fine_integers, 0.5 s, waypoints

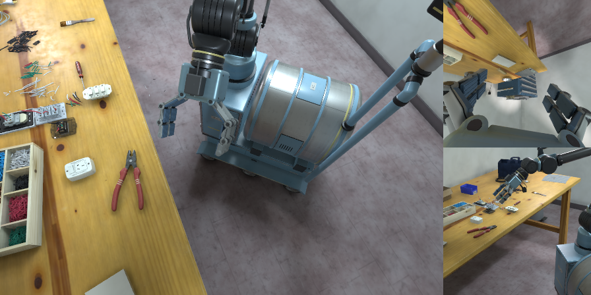R 169 631 300, -11 74 -66, -98 2 19, 120. Camera 54 829 762, 11 -42 -90, -93 -37 6
16902,63054,29972,-16860,18623,9458,11985

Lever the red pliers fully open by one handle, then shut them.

24084,64483,26147,-9152,26617,12574,10586
